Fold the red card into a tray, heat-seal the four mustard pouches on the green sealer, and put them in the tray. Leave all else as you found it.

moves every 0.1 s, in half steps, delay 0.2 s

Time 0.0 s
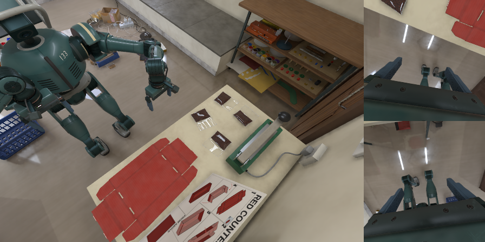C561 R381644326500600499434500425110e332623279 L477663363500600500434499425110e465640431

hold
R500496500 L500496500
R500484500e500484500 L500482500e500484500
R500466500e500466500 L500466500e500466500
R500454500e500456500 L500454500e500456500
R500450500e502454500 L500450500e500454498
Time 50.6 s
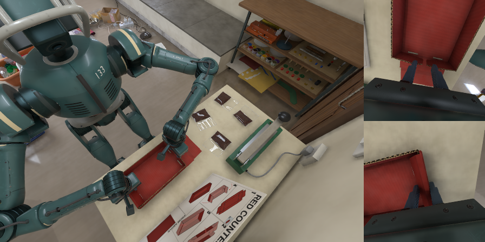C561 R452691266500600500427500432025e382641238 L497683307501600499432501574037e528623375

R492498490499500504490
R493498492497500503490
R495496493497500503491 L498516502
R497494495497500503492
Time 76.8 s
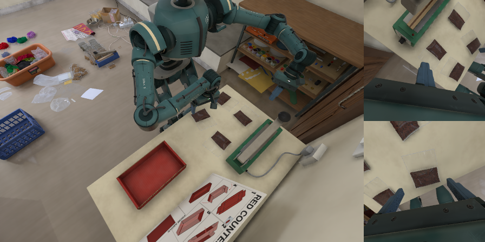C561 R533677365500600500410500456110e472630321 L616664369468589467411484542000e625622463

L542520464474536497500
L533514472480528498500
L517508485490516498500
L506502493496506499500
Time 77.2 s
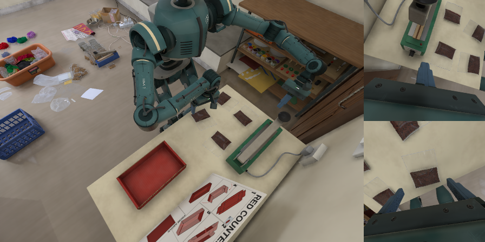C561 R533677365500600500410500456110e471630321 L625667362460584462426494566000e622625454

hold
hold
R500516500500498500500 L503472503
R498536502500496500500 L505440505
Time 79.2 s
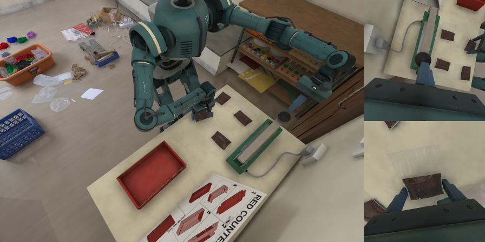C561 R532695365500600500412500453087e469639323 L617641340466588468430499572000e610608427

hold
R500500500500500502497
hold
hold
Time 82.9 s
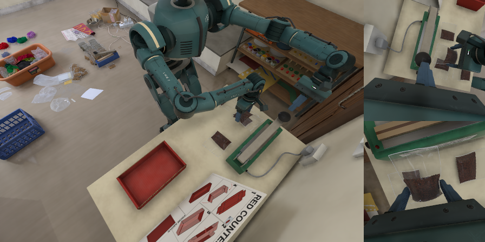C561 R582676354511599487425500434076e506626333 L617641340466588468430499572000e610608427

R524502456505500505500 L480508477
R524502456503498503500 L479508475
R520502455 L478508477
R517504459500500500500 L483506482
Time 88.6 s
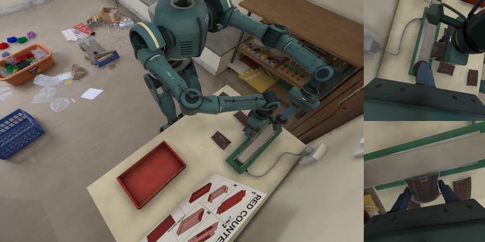C561 R591678336507599492425500433069e512626337 L613652336465588468431499572000e609614424

R477494524 L512472509
R464494535 L519480516
R455490539 L520488521
R442486533 L519494518e512492519
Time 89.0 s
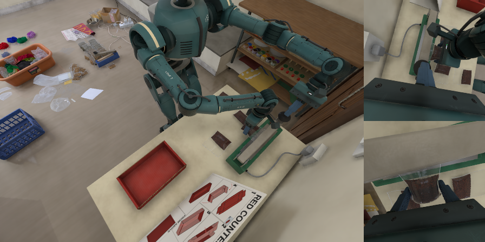C561 R589678338507599492425500433069e509625335 L613643336465588469431498572000e607609422

R432482520 L516498514
R420480499 L507498506
R410478479e420492462
R405480465e411488465
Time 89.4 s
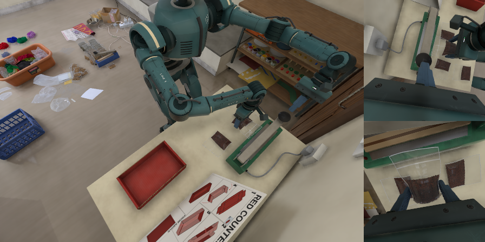C561 R579675345507599491425500433069e500626329 L617641340465588469431498572000e609607426

R404482459e402486469
R402488452
R401494446502500502500
R400498442
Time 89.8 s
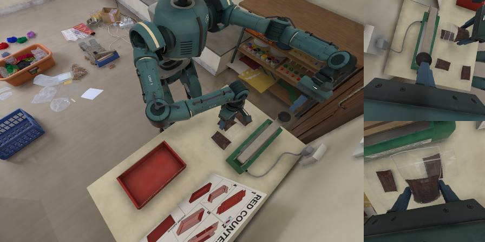C561 R557670339508599491425500433069e480623321 L617641340465588469431498572000e609607426

R400500442502500502500
R400500442
R400500442502498502500
R398502441
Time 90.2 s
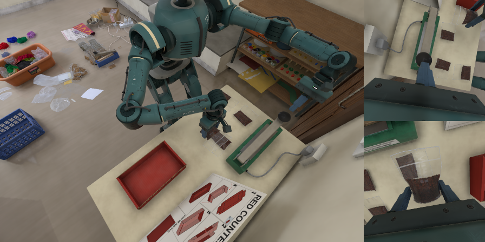C561 R538670328507599492425500433069e457622320 L617641340465588469431498572000e609607426

R398502441
R400500442502500502500
R402500442
R400500442
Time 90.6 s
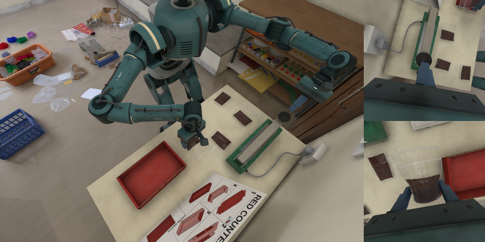C561 R513670314506600493426500433069e434620325 L617641340465588469431498572000e609607426

R400500444
R400500442502500500500
R400500442
R400500442
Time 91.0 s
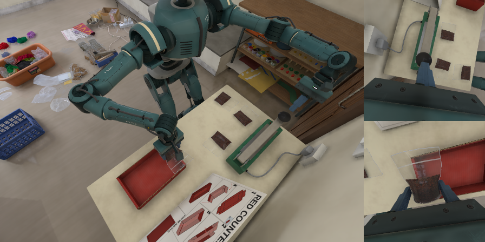C561 R491670301506600494426500432069e418616333 L617641340465588469431498572000e609607426

R402500444500500502500
R414500451
R433500461
R462500478
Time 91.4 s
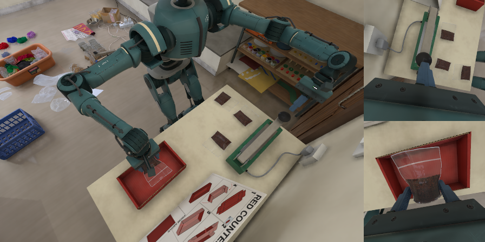C561 R470670289506600495426501432069e409613341 L617641340465588469431498572000e609607426

R487500493
hold
hold
hold
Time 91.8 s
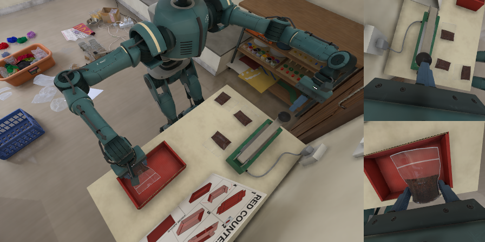C561 R460670283505600495426500432069e407612343 L617641340465588469431498572000e609607426

hold
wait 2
R502520498
R503540495500498500500
R501558494
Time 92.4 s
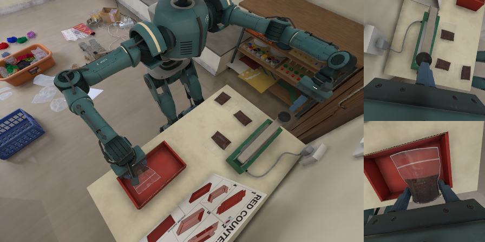C561 R460670283505600494426500432069e407612343 L617641340465588469431498572000e609607426

R502564492
R499562496
R498552498
R500542498
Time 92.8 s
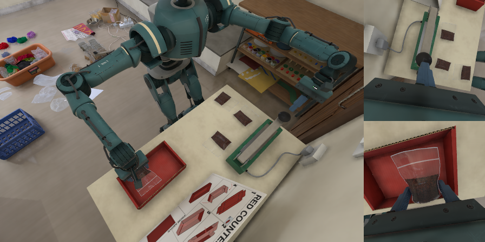C561 R461682282505600495427500432069e409614341 L617641340465588469431498572000e609607426

R500528498500500500528
R500514500
hold
hold
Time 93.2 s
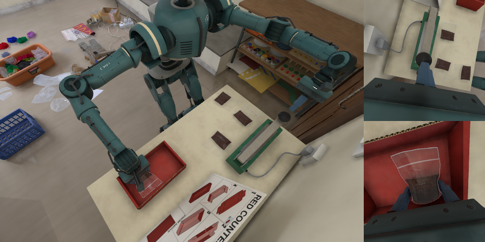C561 R461691281505600495427500432069e411615340 L617641340465588469431498572000e609607426

hold
hold
hold
hold
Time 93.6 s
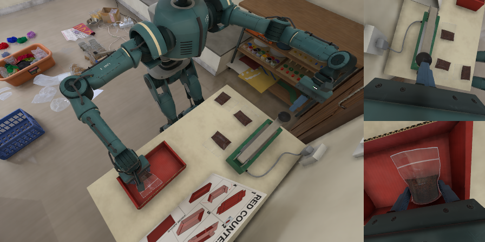C561 R461692281505600495427500432073e411615339 L617641340465588469431498572000e609607426

hold
hold
hold
hold
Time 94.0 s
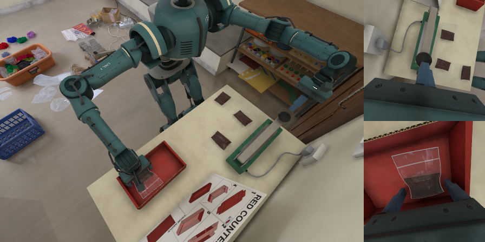C561 R461692281505600495427500432097e411615339 L617641340465588469431498572000e609607426

R500474500
R500444500
R502420502
R507416508500500500513
R535434536
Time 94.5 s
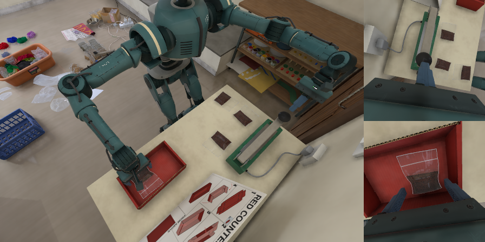C561 R461684282505600495427500432097e410614340 L617641340465588469431498572000e609607426

R563460567502500502500
R580482585
R587494592
R588502596502500500500
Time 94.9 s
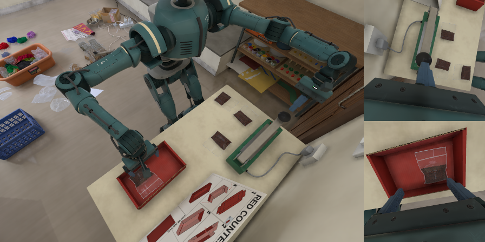C561 R470671291504600495427499432110e408612342 L617641340465588469431498572000e609607426

R590502597504498501500e538512467 Le498500500
R590502595e547514461
R590500595502500500500e561514456
R590502597
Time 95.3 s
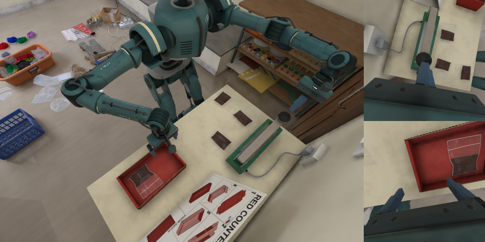C561 R489671312503600496427500431110e413615337 L617641340465588469431498572000e609607426

R590500595502500500500
R588500595
R588500595502500500500
R588500595e626518468
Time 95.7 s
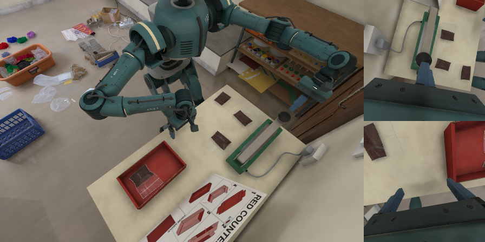C561 R509671333502600497427499431110e429619327 L617641340465588469431498572000e609607426

R588500595502500500500e637514480
R588500595e641516493
R590502595504498501500e640514505
R588502595
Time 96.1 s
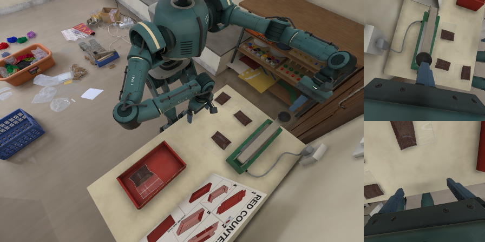C561 R528671354502600497427499431110e457623320 L617641340465588469431498572000e609607426

R588500596502500500500
R590500597
R589500593
R587504590502500498500
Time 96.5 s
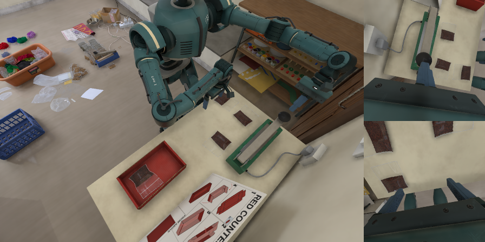C561 R547671375500600499427499431110e488626324 L617641340465588469431498572000e609608426

R580510585
R553526558502498500500
R525538528e524512523
R509528506
